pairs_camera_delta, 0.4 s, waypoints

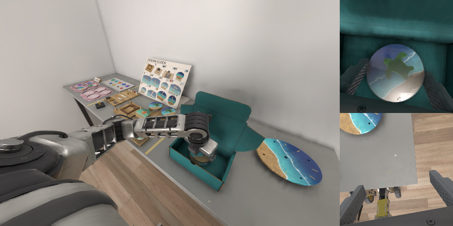R 418 147 109, 9 71 70, 83 33 -44, 104. L 131 159 471, 27 60 75, 69 43 -59, 88. Base. Camera 451, 0 -81 -59

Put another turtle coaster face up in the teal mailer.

L: position x=+0 y=+17 z=+13 rotation rx=+0.0 ry=-0.1 rz=-0.1 grip=-18 | base forward=+0 left=+0 turn_left=+0.0
